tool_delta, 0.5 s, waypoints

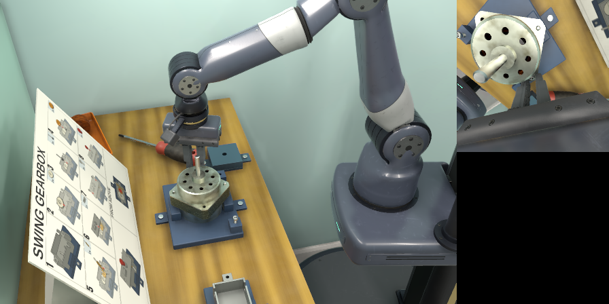R -80 707 819, 1 100 1, -99 1 14, 13. Base. Camera 791, -1 63 77, 100 1 0

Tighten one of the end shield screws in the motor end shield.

R502503500500500430501 B500500500
